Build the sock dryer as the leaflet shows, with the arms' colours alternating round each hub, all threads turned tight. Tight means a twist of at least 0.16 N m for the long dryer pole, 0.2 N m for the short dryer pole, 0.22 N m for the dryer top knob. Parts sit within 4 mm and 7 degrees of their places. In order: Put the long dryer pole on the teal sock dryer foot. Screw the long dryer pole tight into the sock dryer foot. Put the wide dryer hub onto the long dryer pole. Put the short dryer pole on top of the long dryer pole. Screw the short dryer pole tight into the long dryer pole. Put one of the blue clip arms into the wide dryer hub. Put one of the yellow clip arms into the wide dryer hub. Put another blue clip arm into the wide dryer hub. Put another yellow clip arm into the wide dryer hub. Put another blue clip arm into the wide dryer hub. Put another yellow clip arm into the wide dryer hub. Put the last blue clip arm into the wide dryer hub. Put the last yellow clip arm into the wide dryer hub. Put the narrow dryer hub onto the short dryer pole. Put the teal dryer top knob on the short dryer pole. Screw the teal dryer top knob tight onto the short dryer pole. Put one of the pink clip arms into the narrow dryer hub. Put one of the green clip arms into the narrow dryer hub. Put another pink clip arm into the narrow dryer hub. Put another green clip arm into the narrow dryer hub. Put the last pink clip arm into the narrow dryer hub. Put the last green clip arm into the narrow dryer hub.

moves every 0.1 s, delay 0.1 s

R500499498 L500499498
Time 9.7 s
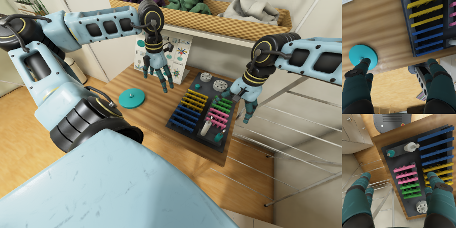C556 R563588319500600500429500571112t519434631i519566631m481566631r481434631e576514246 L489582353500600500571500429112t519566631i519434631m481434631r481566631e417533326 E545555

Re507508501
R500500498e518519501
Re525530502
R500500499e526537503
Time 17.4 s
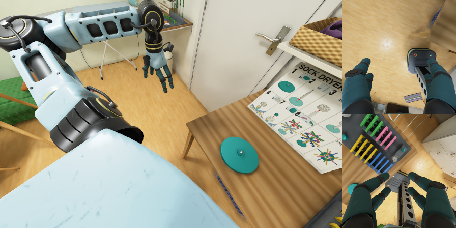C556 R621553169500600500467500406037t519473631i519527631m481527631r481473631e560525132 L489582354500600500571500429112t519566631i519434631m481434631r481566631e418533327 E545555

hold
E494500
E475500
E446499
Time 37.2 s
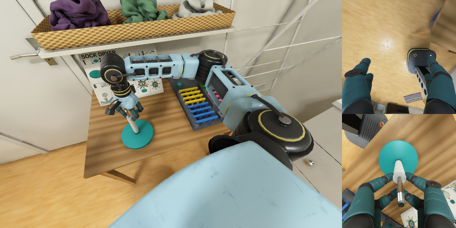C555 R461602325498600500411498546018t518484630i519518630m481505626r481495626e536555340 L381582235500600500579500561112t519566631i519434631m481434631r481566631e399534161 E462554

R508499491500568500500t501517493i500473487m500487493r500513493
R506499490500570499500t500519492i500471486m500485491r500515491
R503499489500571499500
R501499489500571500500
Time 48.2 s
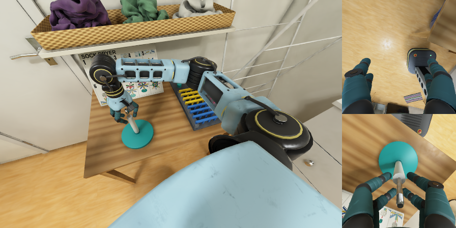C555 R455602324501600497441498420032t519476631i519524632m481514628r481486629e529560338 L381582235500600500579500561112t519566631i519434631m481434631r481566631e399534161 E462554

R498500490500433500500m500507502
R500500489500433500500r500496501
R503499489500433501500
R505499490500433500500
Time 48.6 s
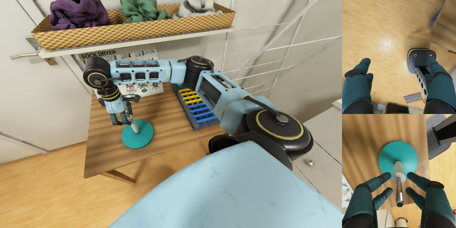C555 R454602320503600499518498402031t519476631i519524632m481522631r481478631e526558338 L381582235500600500579500561112t519566631i519434631m481434631r481566631e399534161 E462554

R507500491500433500500
R509500492500432500500
R510500493500433500500
R511499495500433500500
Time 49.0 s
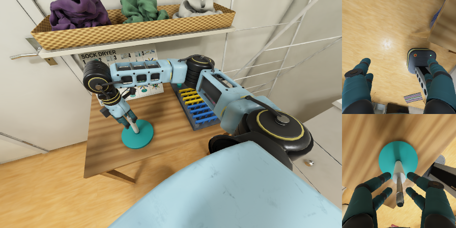C555 R456602317503600501585498447031t519476631i519524632m481523631r481477631e527557338 L381582235500600500579500561112t519566631i519434631m481434631r481566631e399534161 E462554

R512499497500433500500
R512499500500432500500
R512500503500433499500
R511500505500433499500
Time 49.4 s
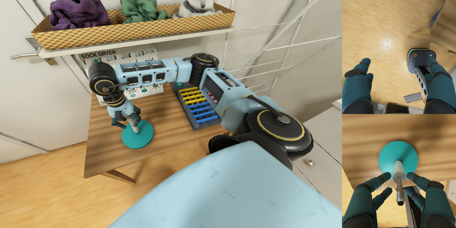C555 R460602317501600503593498537031t519476631i519524632m481523631r481477631e531556339 L381582235500600500579500561112t519566631i519434631m481434631r481566631e399534161 E462554

R510500506499433499500
R508499508499432500500
R507499509500432500500
R505499510500433500500
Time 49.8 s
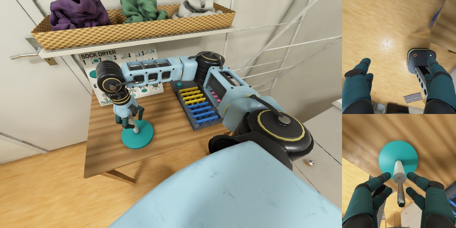C555 R462602319499600503545498589031t519476631i519524632m481523631r481477631e535556340 L381582235500600500579500561112t519566631i519434631m481434631r481566631e399534161 E462554

R503500510500433500500
R500500511500433500500
R498500511500433500500
R495500509500433500500
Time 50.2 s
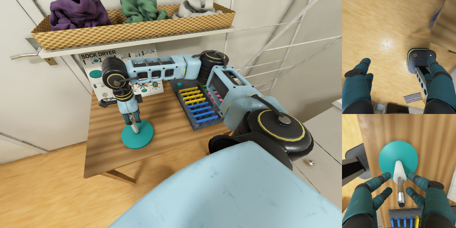C555 R462602323497600501455498589031t519476631i519524632m481523631r481477631e538555340 L381582235500600500579500561112t519566631i519434631m481434631r481566631e399534161 E462554

R494499508500432500500
R492499506500432500500
R492499504500436500500
R495500502500456500500
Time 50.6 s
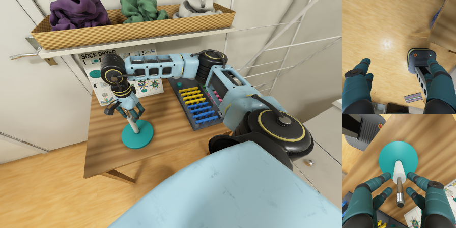C555 R460602325498600499404498527031t519476631i519524632m481523631r481477631e536555340 L381582235500600500579500561112t519566631i519434631m481434631r481566631e399534161 E462554

R498500501500478500500
hold
hold
hold
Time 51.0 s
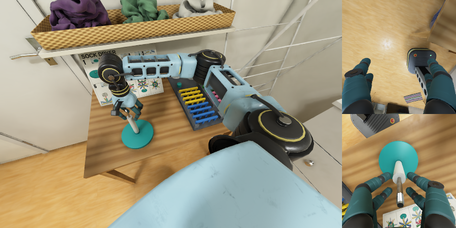C555 R459602326498600498400498508031t519476631i519524632m481523631r481477631e535555340 L381582235500600500579500561112t519566631i519434631m481434631r481566631e399534161 E462554

Rt500505500i500494499m500495500r500505500
R501499500500502500500
R502499500500505500500t500505500i500494500m500495500r500505500
R502499500500508500500t500505500i500495500m500495500r500505500
R503500499500512500500t500505498i500493498m500493498r500507498
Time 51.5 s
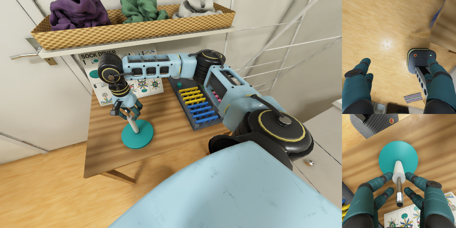C555 R459602326498600498401498513022t519481631i519519631m481517631r481482631e535555340 L381582235500600500579500561112t519566631i519434631m481434631r481566631e399534161 E462554

R504500499500517500500t500516493i500476489m500477489r500523489
R505500498500525501500t500525487i500463478m500466479r500534479
R507499498500534501500m500473483r500527483
R508499496500548500500t500524489i500465480m500479487r500521487e506498501
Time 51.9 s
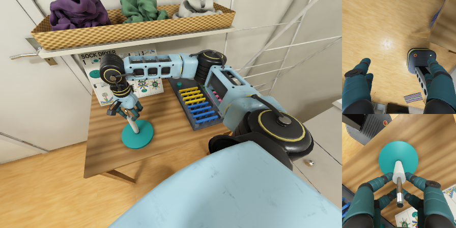C555 R460602325497600499406498535018t519483630i519517631m481505626r481495626e536555340 L381582235500600500579500561112t519566631i519434631m481434631r481566631e399534161 E462554

R509499494500560500500t500522490i500466481m500480488r500520488
R508499491500568500500i500467482m500481489r500519489
R506499490500570500500t500521491i500468483m500482489r500518489
R504499489500571500500t500520491i500469483
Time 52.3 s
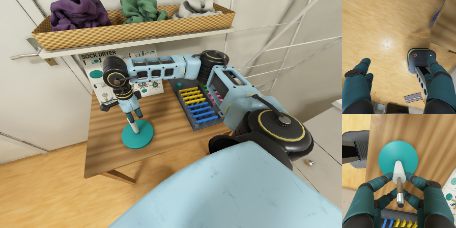C555 R462603323497600501453498588018t519483630i519517631m481505627r481495627e538555340 L381583235500600500579500561112t519566631i519434631m481434631r481566631e399534161 E462554

R502499489500571500500t500520492i500469484m500483490r500517490
R499499489500571501500i500470485m500484491
R497499489500571501500
R495499491500571501500t500519492i500471485r500516491
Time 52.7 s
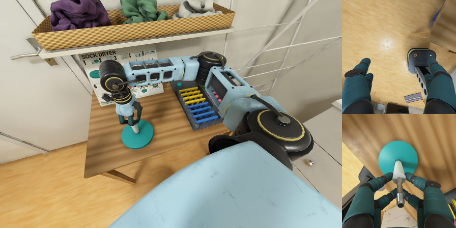C555 R462603319499600503538498593018t519483630i519517631m481505627r481495627e536556340 L381583235500600500579500561112t519566631i519434631m481434631r481566631e399534161 E462554

R493499492500571501500i500471486m500485492r500515492
R492499494500571501500t500518493i500472486m500486492r500514492
R491499496500571500500e487501497
R490499499500570500500e487499497
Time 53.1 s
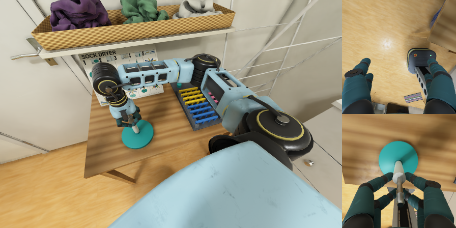C555 R460603317501600503595498530018t519483630i519518631m481505627r481495627e532557339 L381583235500600500579500561112t519566631i519434631m481434631r481566631e399534161 E462554

R490499501500570500500t500517493i500473487m500487493r500513493
R491499503500571501500i500474487
R492499506500571501500
R494499508500571501500t500516494i500474488
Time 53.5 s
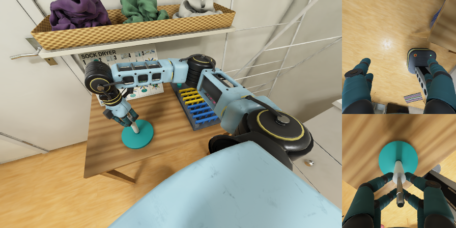C555 R456602317502600501585498447018t519483630i519518631m481505627r481494627e528557338 L381582235500600500579500561112t519566631i519434631m481434631r481566631e399534161 E462554

R495499509500571500500
R498499510500571500500
R500499511500570500500
R503499511500570500500m500488494r500512494
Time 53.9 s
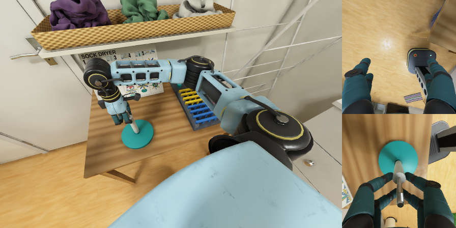C555 R454602321502600498514498401018t519483631i519518631m481505627r481494627e527558338 L381582235500600500579500561112t519566631i519434631m481434631r481566631e399534161 E462554

R505499510500570500500
R507499509500571500500
R508499508500567500500
R507499505500547500500
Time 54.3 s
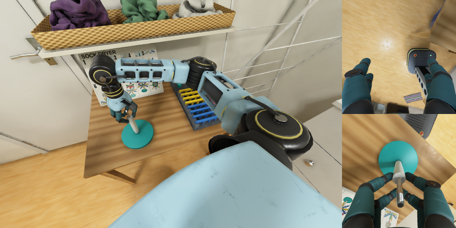C555 R455602324500600497433498425018t519483631i519518631m481505627r481494627e529560338 L381582235500600500579500561112t519566631i519434631m481434631r481566631e399534161 E462554

hold
R502499500500507500500
hold
hold
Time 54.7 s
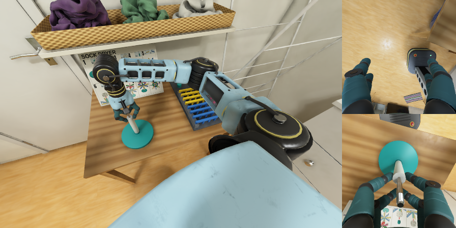C555 R456602325499600498414498449018t519483631i519518631m481505627r481494627e531560338 L381582235500600500579500561112t519566631i519434631m481434631r481566631e399534161 E462554

R501499499500497500500t500512496i500481492m500491496r500509496
R500499499500492500500t500504499i500493498m500497499r500503499
R499499498500483500500t500499500i500501500m500501500r500499500
R498499497500473500500t500497500i500503500m500503500r500497500
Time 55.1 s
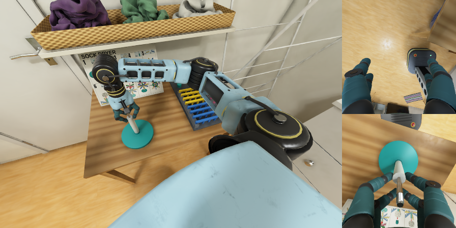C555 R456602325499600498417498444020t519482631i519518631m481506628r481494628e531560338 L381582235500600500579500561112t519566631i519434631m481434631r481566631e399534161 E462554

R497500495500458500500t500495500i500505500m500505500r500495500
R496500493500446500500t500494500i500506500m500511502r500489502
R497500491500439500500t500497500i500503500m500512503r500488503
R498499490500436500500m500511503r500489503
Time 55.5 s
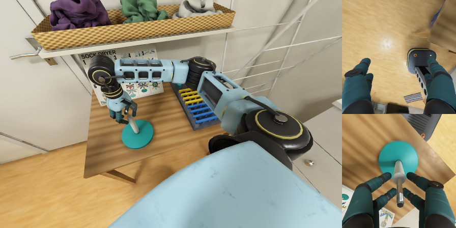C555 R454602323501600498456498410031t519476631i519524631m481514629r481486629e529560338 L381582235500600500579500561112t519566631i519434631m481434631r481566631e399534161 E462554

R500499489500435500500i500499500
R502499489500435500500m500504501r500496501
R505500490500435500500m500503500
R507500491500436500500m500502500
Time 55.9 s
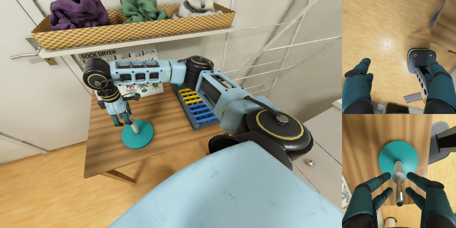C555 R454602319503600499543498410031t519476631i519524631m481522631r481478631e526558338 L381582235500600500579500561112t519566631i519434631m481434631r481566631e399534161 E462554

R508500492500436500500r500499500
R509499494500436500500
R511499496500435500500
R511499497500435500500
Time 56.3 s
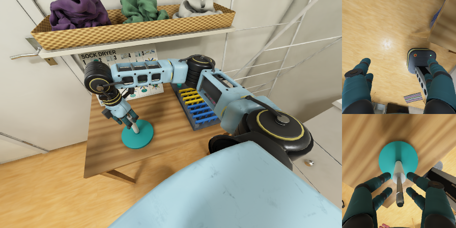C555 R456602317502600501591498458031t519476631i519523631m481523631r481477631e527557338 L381582235500600500579500561112t519566631i519434631m481434631r481566631e399534161 E462554

R512500499500435500500
R511500501500435500500
R511500503500435500500
R510499506500436500500
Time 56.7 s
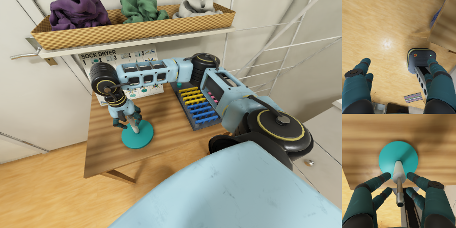C555 R460602317501600503593498537031t519476631i519523631m481523631r481477631e531557339 L381582235500600500579500561112t519566631i519434631m481434631r481566631e399534161 E462554

R509499507500436500500
R507499508500436499500
R506500509500435499500
R504500510500435500500
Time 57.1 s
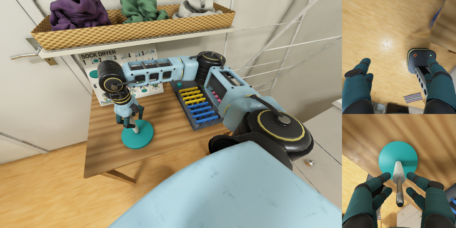C555 R462602319499600503539498592031t519476631i519523631m481523631r481477631e535556340 L381582235500600500579500561112t519566631i519434631m481434631r481566631e399534161 E462554

R502500510500435500500
R500499510500439500500
R500499506500457500500
R500500503
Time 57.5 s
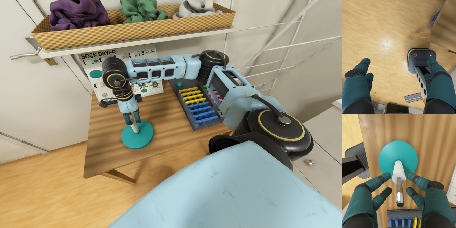C555 R463602323497600501464498593031t519476631i519523631m481523631r481477631e538555340 L381582235500600500579500561112t519566631i519434631m481434631r481566631e399534161 E462554

hold
hold
R501499500500500500500
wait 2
R502500499500501500500t500506500i500494500m500495500r500506500
R502500499500502500500t500512500i500488500m500489500r500512500
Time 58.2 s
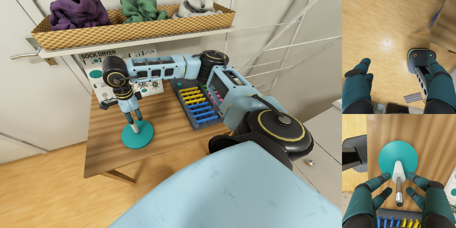C555 R462602323497600501454498589031t519476631i519523631m481523631r481477631e538555340 L381582235500600500579500561112t519566631i519434631m481434631r481566631e399534161 E462554

R502500499500505500500t500511500m500489500
R502500499500507500500t500506497i500488495m500489496r500511496
R502500498500512500500t500517491i500471484m500477487r500523487
R502500497500517500500t500526484i500459472m500468477r500532476
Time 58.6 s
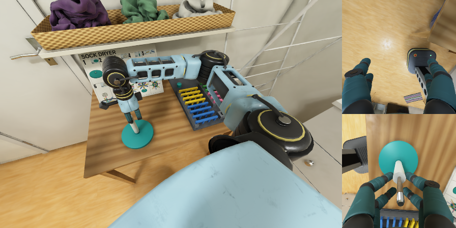C555 R463602323498600501460498591020t519482631i519518632m481511629r481490629e538555341 L381582235500600500579500561112t519566631i519434631m481434631r481566631e399534161 E462554

R502499495500526500500t500527485r500527480
R502499494500534500500t500527485i500460472
R501499492500547500500i500459471m500475481
R500499490500557501500
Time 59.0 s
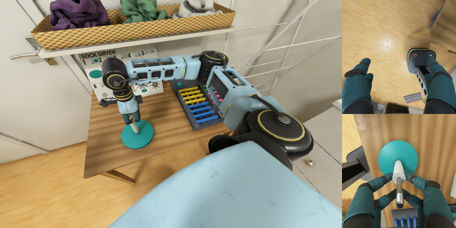C555 R463603322498600502486498599018t519483630i519517631m481505626r481496626e538556340 L381582235500600500579500561112t519566631i519434631m481434631r481566631e399534161 E462554

R498499490500564501500e490499498
R496499490500566500500
R494499491500567500500
R493499493500567500500
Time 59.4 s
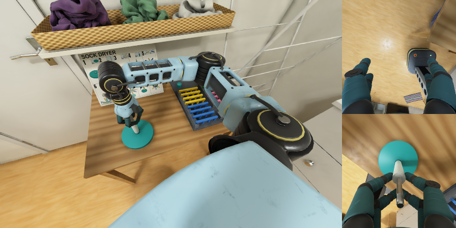C555 R462603318500600503564498577018t519483630i519517631m481505626r481496626e533556340 L381582235500600500579500561112t519566631i519434631m481434631r481566631e399534161 E462554

R491499495500567501500
R491499497500565501500
R493499499501553500500
R495499500500540500500
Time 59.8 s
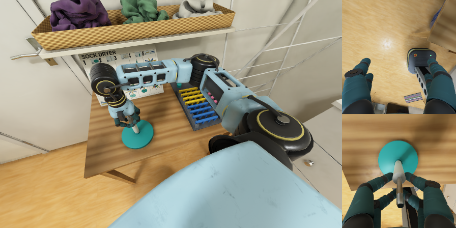C555 R458603316502600502600498506018t519483630i519517631m481505626r481496626e529557339 L381583235500600500579500561112t519566631i519434631m481434631r481566631e399534161 E462554

R496499500500530500500
R497499501500526501500
R498499501501525501500
R498499501501525500500
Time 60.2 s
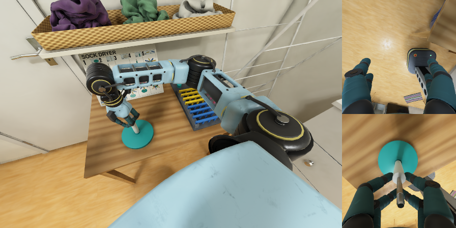C555 R457603317503600501595498468018t519483630i519517631m481505626r481496626e528558338 L381583235500600500579500561112t519566631i519434631m481434631r481566631e399534161 E462554

R498499502500525500500
R498499502500526500500
R498499503500526500500
R498499502501525500500
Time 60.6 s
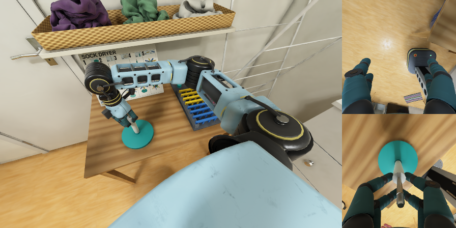C555 R456603317503600500582497443018t518483630i519517631m481505626r481496626e527558338 L381583235500600500579500561112t519566631i519434631m481434631r481566631e399534161 E462554

R499499502501520500500
R500499501500514501500
R500499501500510501500
R502499499500498500500
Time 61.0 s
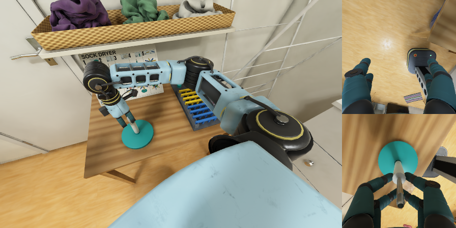C555 R455603318503600499565498424018t518483630i519517631m481505626r481496626e527559337 L381583235500600500579500561112t519566631i519434631m481434631r481566631e399534161 E462554

hold
hold
hold
hold
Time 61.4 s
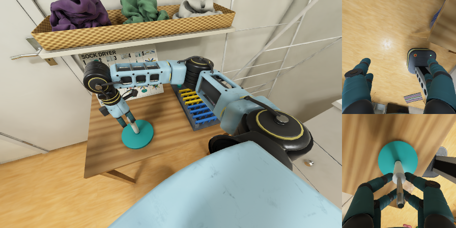C555 R455603318503600500567497426018t518483630i519517631m481505626r481495626e526558337 L381583235500600500579500561112t519566631i519434631m481434631r481566631e399534161 E462554

R501499500t501519491i499469482m500481488r500519487
Rt500506498i500490496m500494497r500506497
R501498500t500499500i500501500m500501500r500499500
Rt500497500i500503500m500503500r500497500
Rt500495500i500505500m500506501r500494501
Rt500491501i500508500m500513503r500486503
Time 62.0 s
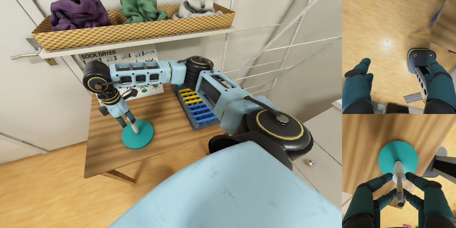C555 R455603318503600500567497426024t518480630i519520631m481508626r481493626e526558337 L381583235500600500579500561112t519566631i519434631m481434631r481566631e399534161 E462554

Rt500494501m500515504r500485504
R502498500i500504500m500513503r500487503
R502490499i500501500m500508502r500491502
R502480499m500505501e498485501
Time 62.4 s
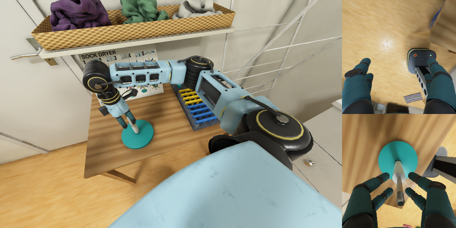C555 R455602318503600500567497426037t518473631i519527631m481523630r481478630e526558338 L381583235500600500579500561112t519566631i519434631m481434631r481566631e399534161 E462554

R501467499e499471502
R501459500e498462501 Le499501501
R502457501r500499500e498462499
R504460503e503466499
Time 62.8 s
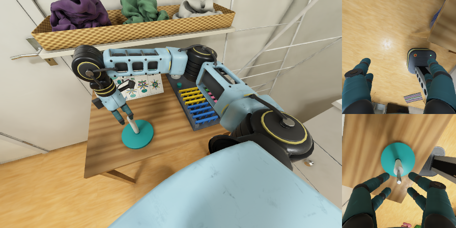C555 R455591318503600500567498426037t518473631i519527631m481526631r481474631e526550338 L381583235500600500579500561112t519566631i519434631m481434631r481566631e399534161 E462554

R509465508e508473500
R515470515e514476501
R523476522e524480503
R529481529e530486504
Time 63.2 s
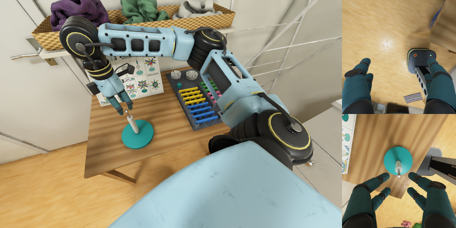C555 R458579321503600500567498426037t518473631i519527631m481526631r481474631e529539338 L381583235500600500579500561112t519566631i519434631m481434631r481566631e399534161 E462554

R534487533
R536493535
R532499531
R526503525
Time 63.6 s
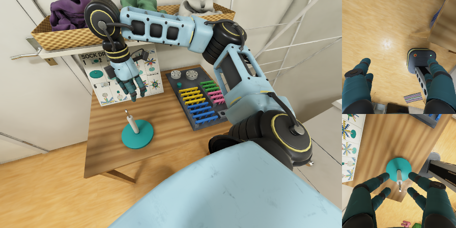C555 R469574333503600500567498426037t518473631i519527631m481526631r481474631e541536340 L381582235500600500579500561112t519566631i519434631m481434631r481566631e399534161 E462554

R516503514
R508502506
hold
hold
